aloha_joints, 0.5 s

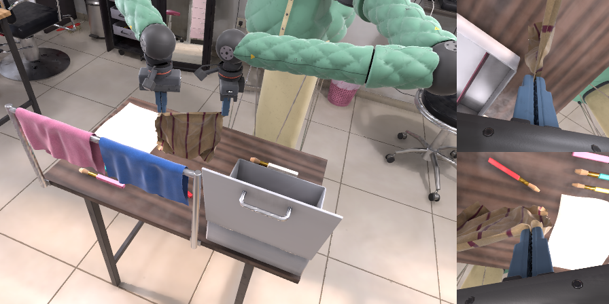R joints 99 26 -109 99 96 -74 31, 772 -9 1045, 0 0 -100, 64 -77 0, 2. L joints 91 46 -99 121 85 -82 25, 651 138 1046, 0 0 -100, -77 -64 0, 2. Torso joints 779. Camera 1330 587 1653, -62 -38 -69, -60 80 10
[1.582, 0.800, -1.724, 2.105, 1.491, -1.436, 0.435, 0.02, 1.730, 0.461, -1.905, 1.732, 1.667, -1.287, 0.541, 0.02, 0.779]

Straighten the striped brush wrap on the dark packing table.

[1.587, 0.804, -1.730, 2.044, 1.505, -1.432, 0.146, 0.03, 1.733, 0.485, -1.911, 1.765, 1.659, -1.281, 0.772, 0.03, 0.779]
